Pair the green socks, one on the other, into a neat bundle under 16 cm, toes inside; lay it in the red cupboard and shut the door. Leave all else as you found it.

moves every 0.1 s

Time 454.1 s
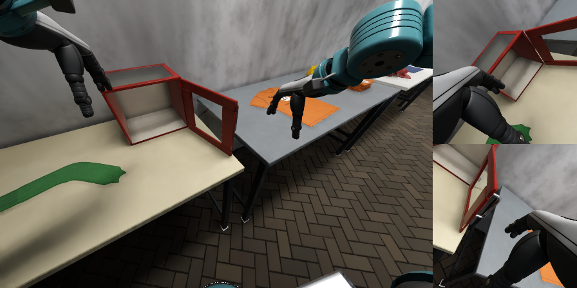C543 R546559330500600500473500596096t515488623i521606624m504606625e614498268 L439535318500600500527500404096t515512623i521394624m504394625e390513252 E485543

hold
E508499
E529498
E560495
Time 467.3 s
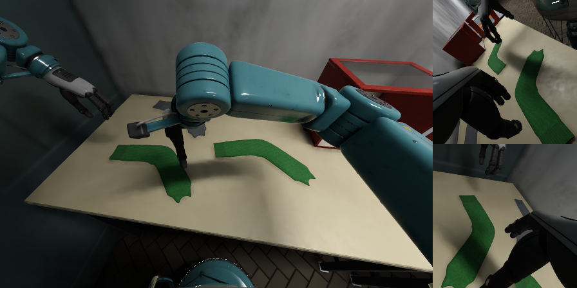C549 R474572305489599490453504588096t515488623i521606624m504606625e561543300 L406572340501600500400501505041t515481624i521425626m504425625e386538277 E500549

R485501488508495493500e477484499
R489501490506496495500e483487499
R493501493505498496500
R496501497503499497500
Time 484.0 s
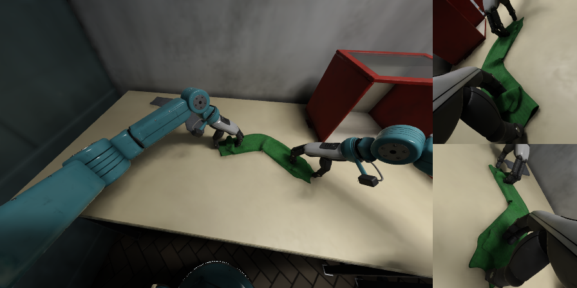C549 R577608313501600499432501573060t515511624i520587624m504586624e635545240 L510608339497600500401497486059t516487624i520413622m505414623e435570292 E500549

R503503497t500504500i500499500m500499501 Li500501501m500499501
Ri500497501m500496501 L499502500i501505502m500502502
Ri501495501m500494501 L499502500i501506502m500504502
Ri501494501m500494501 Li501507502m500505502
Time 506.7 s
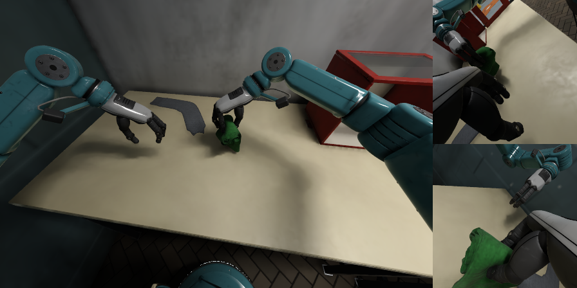C549 R506581334485599497402485485019t514516625i521548625m504550626e587549294 L449579319497600500401497486048t516485624i521422625m504422625e385560270 E500549

Rt502525495i499489495m500495496
hold
Ri498488495m501493497
Rt502521496
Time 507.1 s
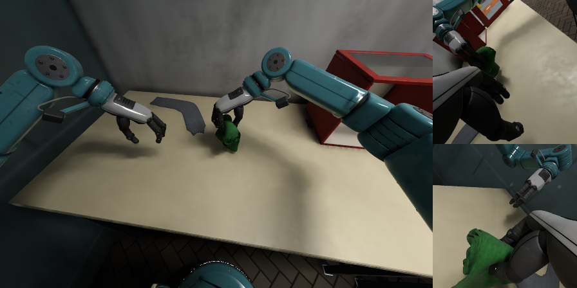C549 R506581334485599497402485485015t514521624i524549625m503551626e587549294 L449579319497600500401497486048t516485624i521422625m504422625e385560270 E500549

Rm501492497
Rt502522496
Rt502523495m501491496
Rm501491496
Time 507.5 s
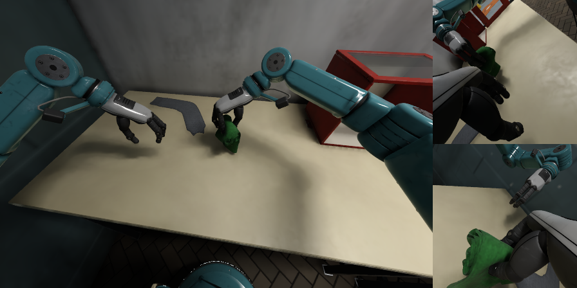C549 R506581334485599497402485485014t514520625i524548625m504551626e587549294 L449579319497600500401497486048t516485624i521422625m504422625e385560270 E500549

hold
hold
hold
Rm501491496
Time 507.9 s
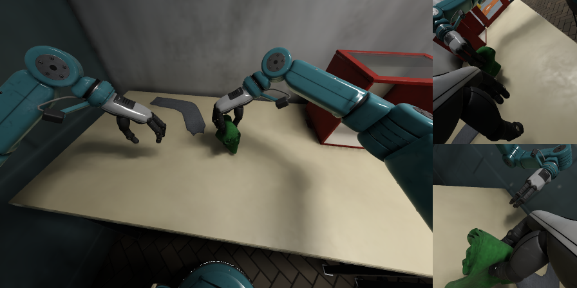C549 R506581334485599497402485485014t514520625i524548625m504550627e587549294 L449579319497600500401497486048t516485624i521422625m504422625e385560270 E500549

hold
hold
hold
hold
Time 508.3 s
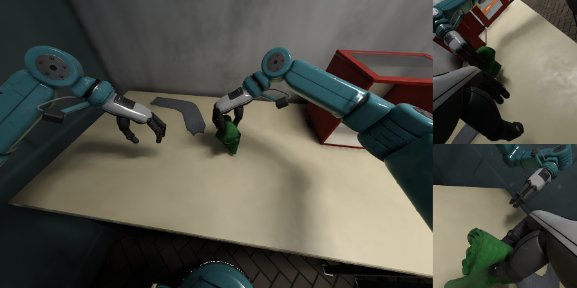C549 R506581334485599497402485485014t514520625i524548625m505550627e587549294 L449579319497600500401497486048t516485624i521422625m504422625e385560270 E500549

hold
hold
hold
hold
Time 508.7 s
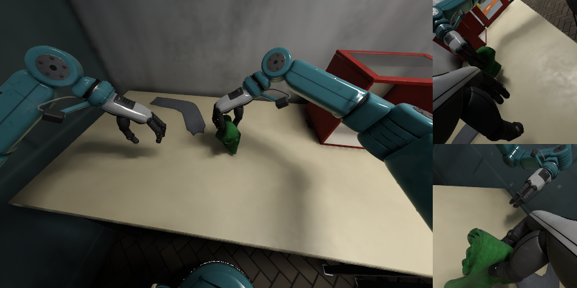C549 R506581334485599497402485485014t514520625i524548625m505550627e587549294 L449579319497600500401497486048t516485624i521422625m504422625e385560270 E500549

hold
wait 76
E493497
E472490
E440479
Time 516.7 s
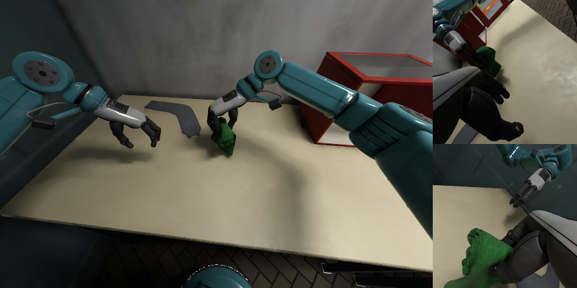C547 R499582334486599496403485479014t514520625i524548625m505550627e582550299 L443579315497600500402497480048t516485624i521422625m504422625e383560262 E496547

E408467
E384458
E375455
E382458
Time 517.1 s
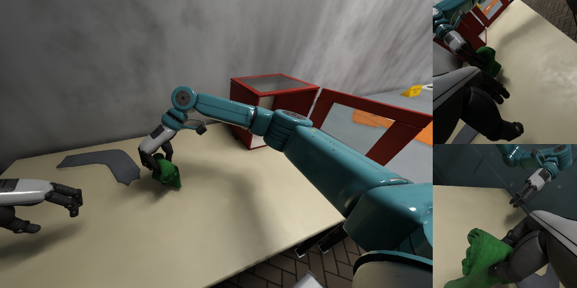C537 R449586318489599490425485436014t514520625i524548625m505550627e538554327 L408583276497600498423497436048t516485624i521422625m504422625e380564201 E468537

E404466
E438478
hold
hold
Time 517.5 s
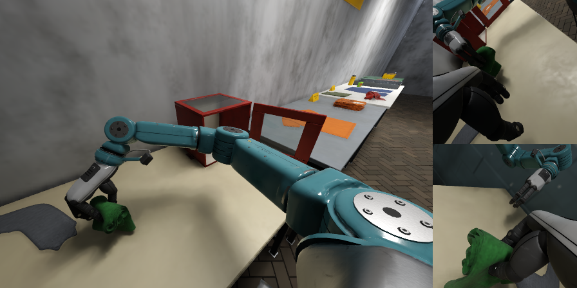C532 R425589300492599487445485418014t514520625i524548625m505550627e509556333 L398586249498600497443497418048t516485624i521422625m504422625e391567168 E452532

hold
hold
hold
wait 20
R512499512500507504500
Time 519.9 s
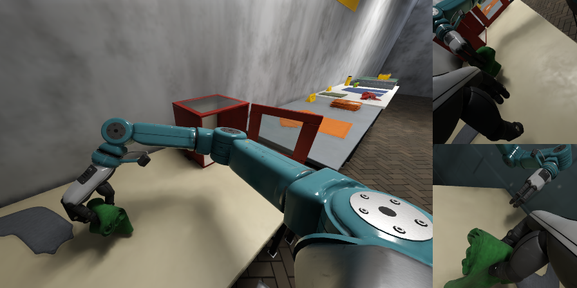C532 R425589300492599487446485417014t514520625i524548625m505550627e509556333 L398586248498600497444497417048t516485624i521422625m504422625e391567167 E452532

R525499523501514507500
R532499529501518508500t503524495
R531499528500518508500e558501514
R530499527500518508500e558498510
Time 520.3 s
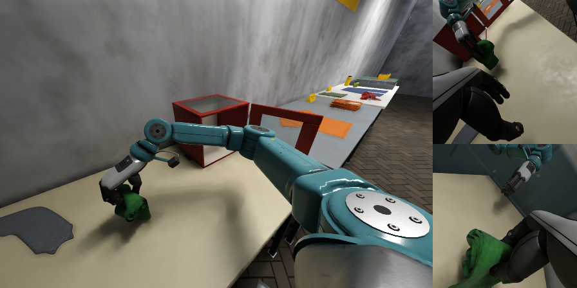C532 R437588312477597493428478434014t512521625i524548625m505551627e531558340 L398586248498600498444497417048t516485624i521422625m504422625e391567167 E452532

R530500527500518507500
R530500528500518507500
R530499528500518508500t505523495
R530499527500518508500
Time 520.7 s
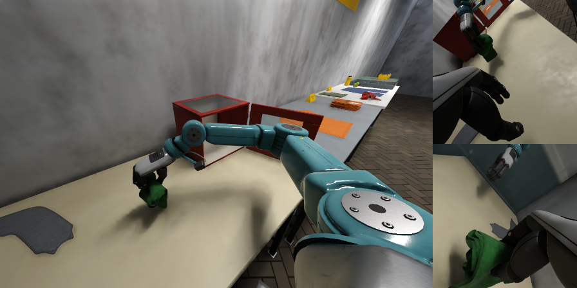C532 R450588324465594501416469455013t510521625i524548625m505551628e554557341 L398586248498600498444497417048t516485624i521422625m504422625e391567167 E452532

R530500527501518507500
R530500527501518507500
R530499527501518508500
R529499527500518508500
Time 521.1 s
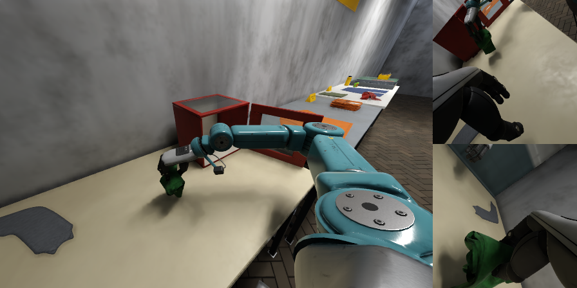C532 R462587336457589512411460478013t509521624i524547625m505551628e574554336 L398586248498600498444497417048t516485624i521422625m504422625e391567167 E452532

R529500527500518508500
R529500527501518508500
R529500527501518508500
R528500525500517507500
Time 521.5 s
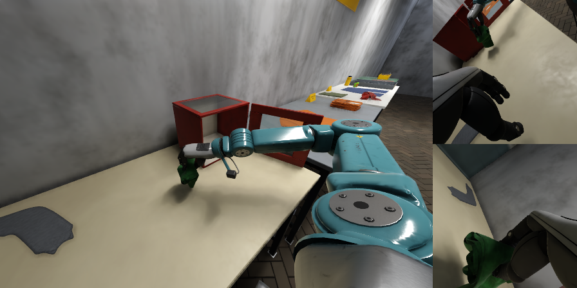C532 R473587347452584524413451498012t508522624i523547625m505551628e588548328 L398586248498600497444497417048t516485624i521422625m504422625e391567167 E452532

R526500524500516507500
R526500525500517507500
R527499526500518508500
R528498527501519508500
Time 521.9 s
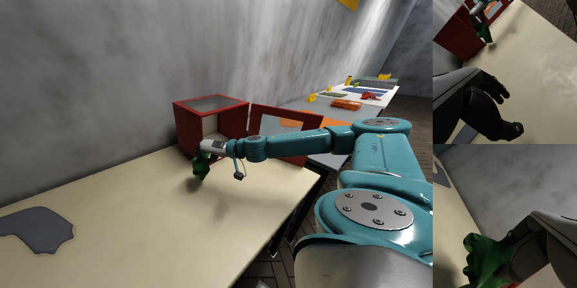C532 R486587359451578537422441521012t507522624i523546624m505551628e596545322 L398586248498600497444497417048t516485624i521422625m504422625e391567167 E452532

R528498527501519508500e515507486
R528499527501518508500e512508487
R528500527501518509500
R529501527500518508500
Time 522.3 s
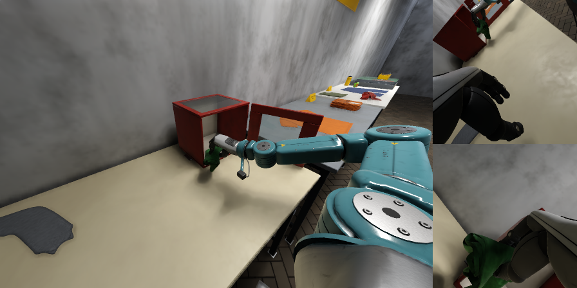C532 R498586371453572551438432539012t507522624i523546624m505551628e601547316 L398586248498600497444497417048t516485624i521422625m504422625e391567167 E452532

R528499527500519508500
R527500528501519508500
R524500528501519508500
R519500529501518508500
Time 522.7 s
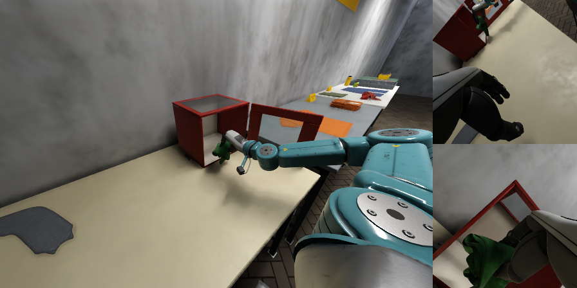C532 R509586383461567563459426553011t506522624i523546624m505551628e602548314 L398586248498600497444497417048t516485624i521422625m504422625e391567167 E452532

R514500531500518508500
R508500534500514505500
R502500535500507502500
R496499537501503501500
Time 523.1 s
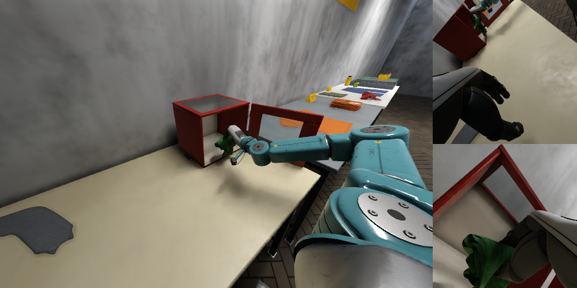C532 R512586396467564569472423558011t506522624i523546624m505551628e597549320 L398586248498600497444497417048t516485624i521422625m504422625e391567167 E452532

R491500539
R485501541
R482501541
R480500541
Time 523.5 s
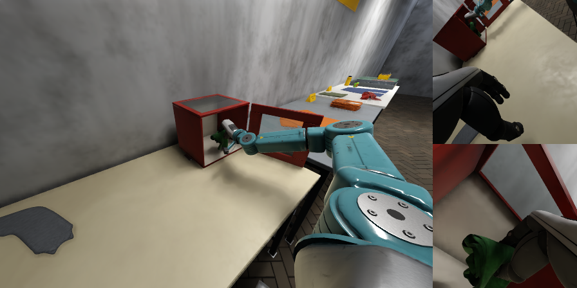C532 R505586416467564570473423557011t506522624i523546624m505551628e587550329 L398586248498600497444497417048t516485624i521422625m504422625e391567167 E452532

R480500542e463499522
R480500543
R480500542500500500500
R482504537
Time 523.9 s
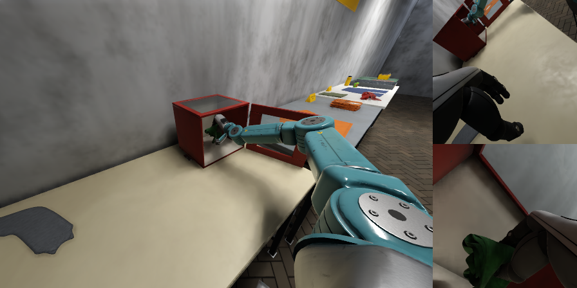C532 R498586432467564570473423558011t506522624i523546624m505551628e570550338 L398586248498600497444497417048t516485624i521422625m504422625e391567167 E452532

R485506531499500500500
R492511517498500499500
R499518501497500499500
R505520490497501498500
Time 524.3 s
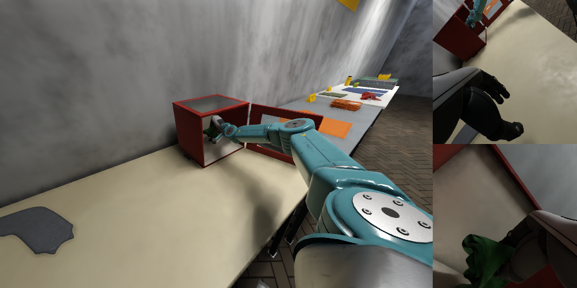C532 R494592438468566567472425560011t506522624i523546624m505551628e560553340 L398586248498600497444497417048t516485624i521422625m504422625e391567167 E452532

R508519486496501498500
R507519484495500498500
R507518484495500498500
R507517485495500498500e509496498
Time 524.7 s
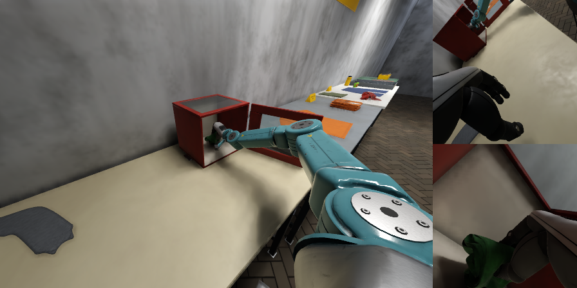C532 R497599433470571564470430564011t506522624i523546624m505551628e565554339 L398586248498600497444497417048t516485624i521422625m504422625e391567167 E452532

R507516487495500498500
R505515489496500498500
R505515490496500498500
R503511493
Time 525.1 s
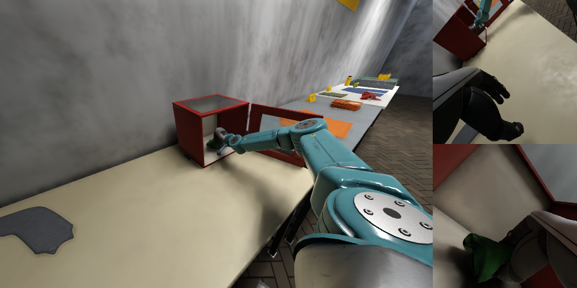C532 R500606427472576559468435569011t506522624i523546624m505551628e568553338 L398586248498600497444497417048t516485624i521422625m504422625e391567167 E452532

R501505497498500499500
R500502499
R500501500
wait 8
R501500499
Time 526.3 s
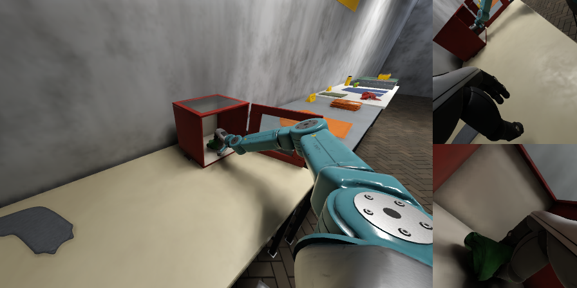C532 R500607427472577558467436569011t506522624i523546624m505551628e568553338 L398586248498600497444497417048t516485624i521422625m504422625e391567168 E452532

Rt509513498i498501500m499501498
R502499499500501501500t509493501i500523504m498525501
R502499498t508478500i499545502m499543499
R504498494t506475500i500548499m500536498
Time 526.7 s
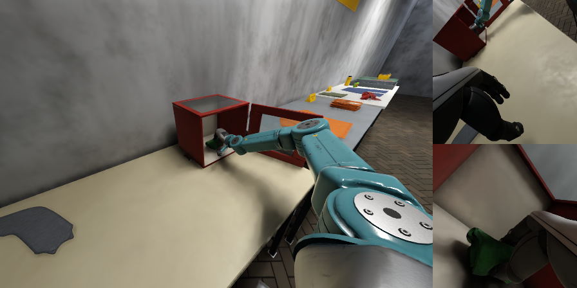C532 R501607426472576558468436569026t511520625i523556627m504564628e570553338 L398586248498600497444497417048t516485624i521422625m504422625e391567167 E452532

R506497489t503479499i497534495m500520497
R507496485t501489499i498513497m500508498
R508495482t500492499i499502499
R510488478t500494499i500498501
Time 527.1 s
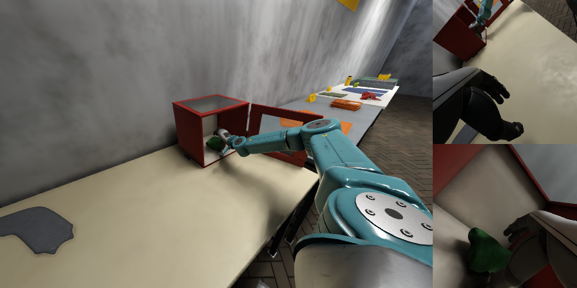C532 R504605420472577558468436570083t516497624i521597625m504594626e576551335 L398586248498600497444497417048t516485624i521422625m504422625e391567167 E452532

R512480473t500498499
R514476470t500502500i500499500
R515476468
R517480465
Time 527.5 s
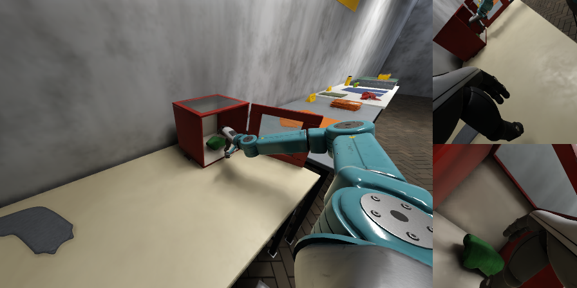C532 R509596408472576558468435569084t516497624i521595625m504595626e589549327 L398586248498600497444497417048t516485624i521422625m504422625e391567167 E452532

R519484461
R520486457e533503469
R519488459
R512493474500500500500
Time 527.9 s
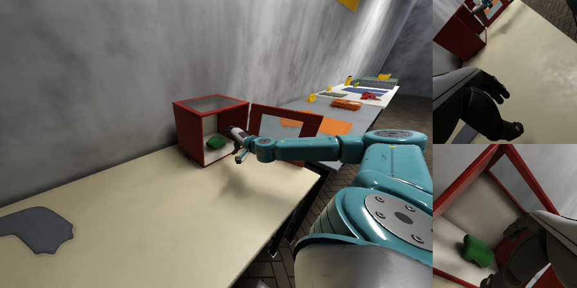C532 R518589390472576558468435569083t516497624i521595625m504595626e602550314 L398586248498600497444497417048t516485624i521422625m504422625e391567167 E452532

R504498491
hold
hold
R500500500
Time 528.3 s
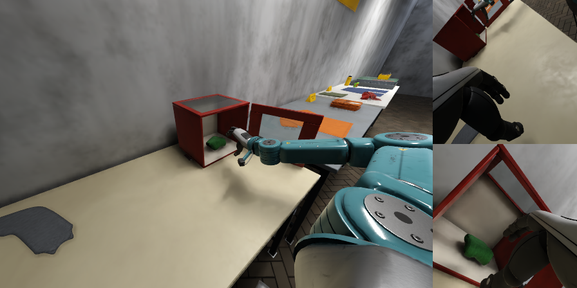C532 R519589388473576559468435569083t516497624i521595625m504595626e604550312 L398586248498600497444497417048t516485624i521422625m504422625e391567167 E452532

R510492499498501499500t500506500i500494500m500495500
R527479497495503498500
R540468495493505498500t499506500i500494500
R543464494492505498500t499506500i500494500m500495500
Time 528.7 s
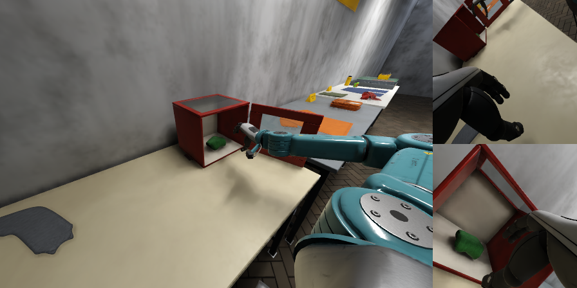C532 R529581387477580555470440574072t516503624i521590625m504591626e609547304 L398586248498600497444497417048t516485624i521422625m504422625e391567167 E452532

R543464495492505497500t500506500i500494500m500495500
R543465495492505497500t500506500i500494500m500495500e512471468
R543465495492505497500t500505500i500495500m500495500e508470470
R543465495491505498500t500505500i500495500m500495500e504467471
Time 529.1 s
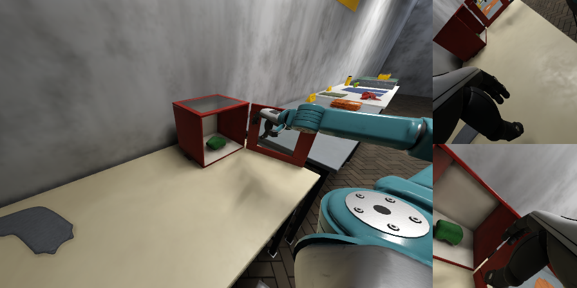C532 R547566384484587547473451583059t515509624i521582625m504585626e614535291 L398586248498600497444497417048t516485624i521422625m504422625e391567167 E452532

R543465495491505498500t500505500i500495500m500495500
R543465495492505497500t500504500i500495500m500495500
R542465496492505497500t500504500i500495500m500495500
R542468498492505498500t500504500i500495500m500494500e498487489
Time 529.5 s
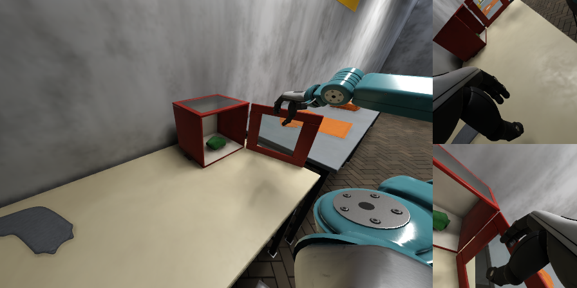C532 R566551382491593537478462590048t515514624i521577625m504579626e614521281 L398586248498600497444497417048t516485624i521422625m504422625e391567168 E452532

R540473504493504498500t500504500i500495500m500494500e499496499 L500500500
R538478512494503498500t500504500i500495500m500494500e498500509
R535485521496502499500t500504500i500496500m500494500
R533492530t500504500i500495500m500494500
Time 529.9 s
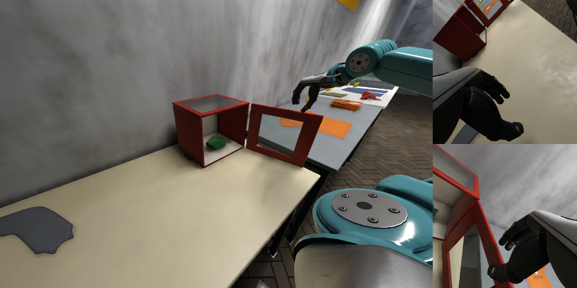C532 R582542386494596529482471594037t515519624i521571625m504571626e613521284 L398586248498600497444497417048t516485624i521422625m504422625e391567167 E452532

R531498536t500504500i501496500m500494500
R529502538t500504500i501496500m500494500
R523508533t500504500i500495500m500494500
R516517523t500504500m500494499
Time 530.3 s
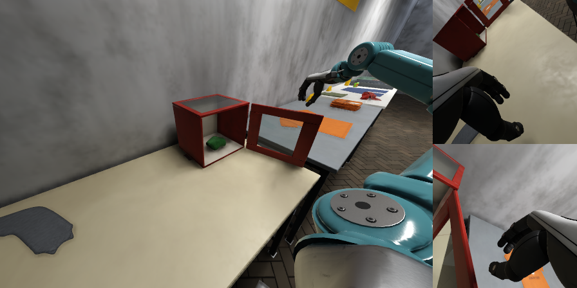C532 R594542401494596528482471594026t515523624i521565625m504564626e610526297 L398586248498600497444497417048t516485624i521422625m504422625e391567167 E452532

R509525512501501499500t500504500i500495500m500494499
R503531502t500504500i500495500m500495500
R496530493t500505500i500495500m500496500
R490522486t500505500i500495500m500496500
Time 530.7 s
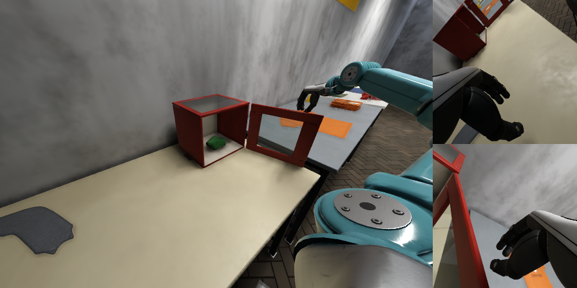C532 R595554403495596529482471594016t515528624i521559625m504558625e611529296 L398586248498600497444497417048t516485624i521422625m504422625e391567167 E452532

R486513481t500505500i500495500m500495500
R483506477t500505500i500495500m500495500
R480502474500499500500t500505500i500495500m500495500
R477500472t500505500i500495500
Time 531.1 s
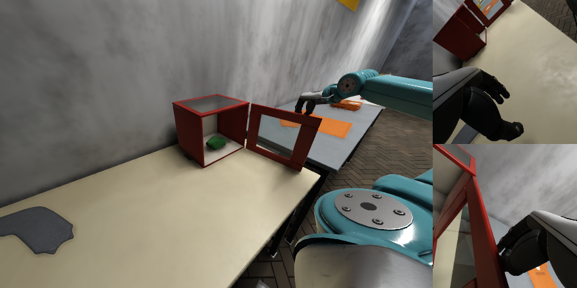C532 R588558394495595530482470594004t515534624i521554626m504552625e614526287 L398586248498600497444497417048t516485624i521422625m504422625e391567167 E452532

R475500471499499500500t500505500
R471500473t500505500
R468500475500498500500t500505500
R466500476t500505500
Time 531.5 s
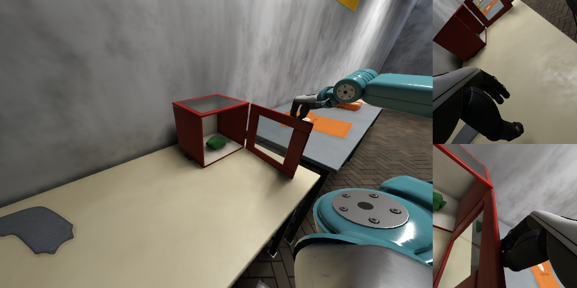C532 R577558382495595529480470593000t515539625i521551626m504550625e614521279 L398586248498600497444497417048t516485624i521422625m504422625e391567167 E452532

R464500478499498501500t500504498i500496498m500499499e501500496
R463500482t501508497i499493498m500497499e502505503
R461500486t500503499i500497499m500499500
R460500488500499500500t500503499i499497499
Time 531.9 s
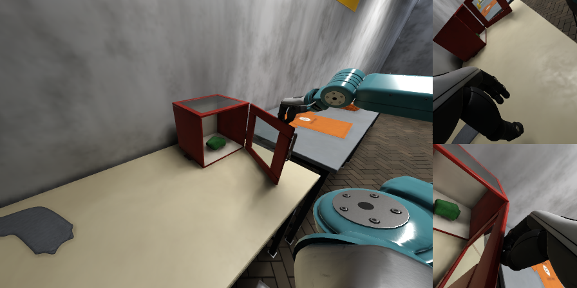C532 R563558375494596529479471593000t515541624i521551626m504549625e613521279 L398586248498600497444497417048t516485624i521422625m504422625e391567167 E452532

R459500491500498500500
R459500495
R459501499500498500500i500497499
R460501502
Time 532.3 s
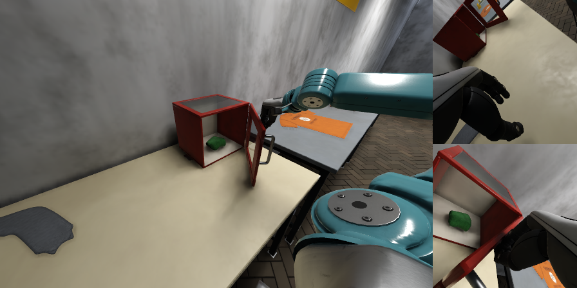C532 R543558371493596528477471593000t515540624i521550626m504549625e610519290 L398586248498600497444497417048t516485624i521422625m504422625e391567167 E452532

R462500504
R464500506500499501500
R467500508
R470500510500499500500
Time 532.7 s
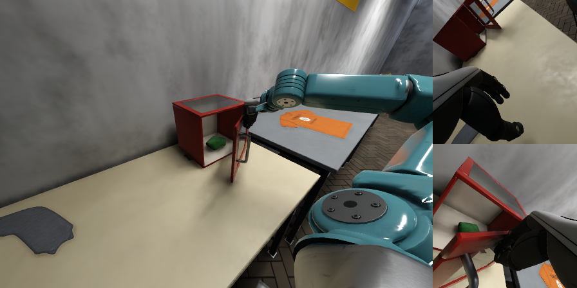C532 R528558374492596528476471592000t515541624i521551626m504549625e604522305 L398586248498600497444497417048t516485624i521422625m504422625e391567167 E452532

R473500511
R474500511500498500500e482525533
R476500512
R479500512501499500500
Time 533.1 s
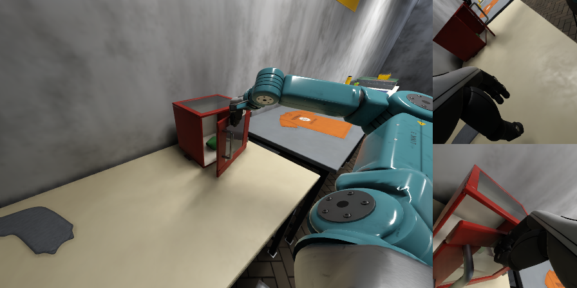C532 R517558378492596528474471592000t515541624i521550626m504549625e596533320 L398586248498600497444497417048t516485624i521422625m504422625e391567167 E452532

R481501512
R483500512
R485500512
R486500511500499500500
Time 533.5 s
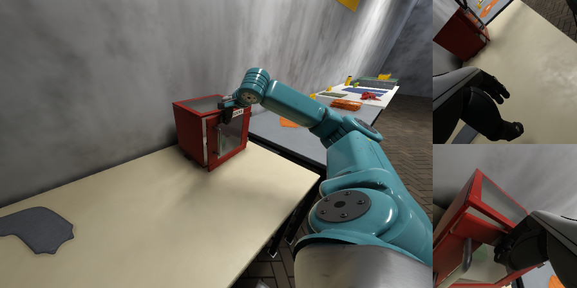C532 R510558384492596528474471592000t515541624i521550626m504549625e585550330 L398586248498600497444497417048t516485624i521422625m504422625e391567167 E452532

R488500508
R494500504
hold
hold
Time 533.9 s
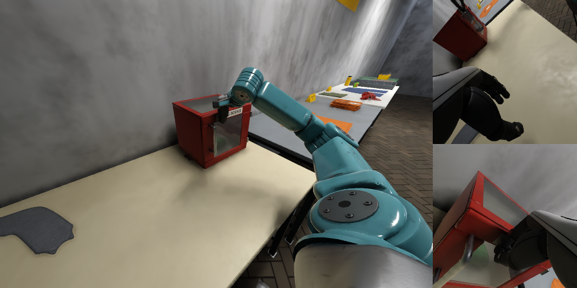C532 R507558386492596528473471592000t515541624i521550626m504549625e579555333 L398586248498600497444497417048t516485624i521422625m504422625e391567167 E452532

hold
R506497493i500498499
R511493485t500495501i500506501m500509501
R513487478t500479501i501520502m500520502
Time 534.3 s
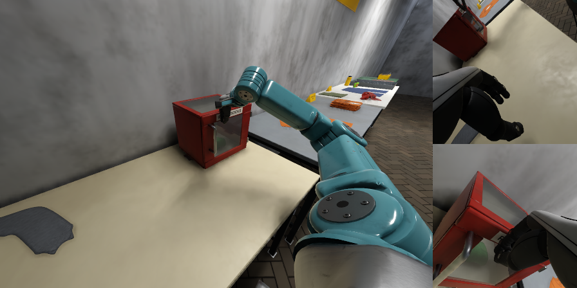C532 R509557383492596528473471592000t515540624i521552626m504551625e583551331 L398586248498600497444497417048t516485624i521422625m504422625e391567167 E452532

R510484475t501470501i501530501m500530501
R507479471t500473500i500529499m500522500
R505474468t500484499i499518498m500517499
R503472466m500510499
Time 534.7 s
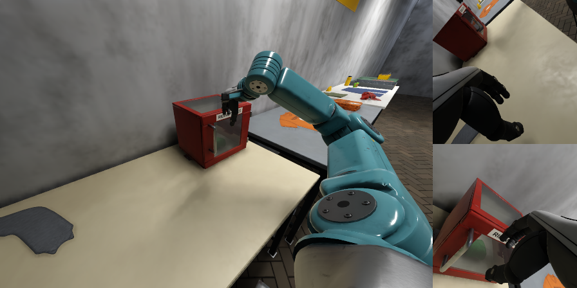C532 R512548371492595529473470592056t515511625i522583626m504579626e586547330 L398586248498600497444497417048t516485624i521422625m504422625e391567167 E452532

R503474468m500506499e474507515
R502483480e485500509
R501493492e495497503
Re498499501
